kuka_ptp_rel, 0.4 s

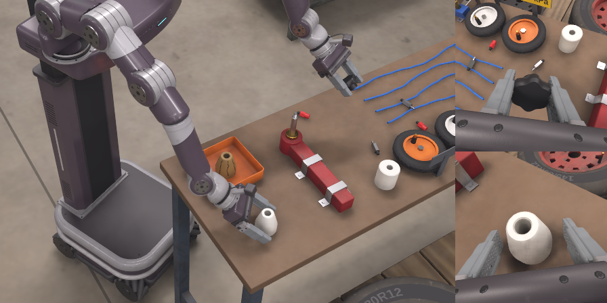R joints 4 76 37 41 132 31 25, 660 -143 24, 71 34 -61, 43 -90 0, 86. L joints 9 43 32 77 0 -19 163, 648 280 189, 72 11 -68, -6 -97 -22, 45. Torso joints 859. Base. Camera 1111 -1077 1461, -35 56 -75, 82 57 5

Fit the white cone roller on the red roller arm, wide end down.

R: PTP_REL {A1 -0.10, A2 -0.55, A3 0.78, A4 0.10, A5 0.40, A6 0.63, A7 -0.89}
R: GRIP(46.7)
L: GRIP(35.1)
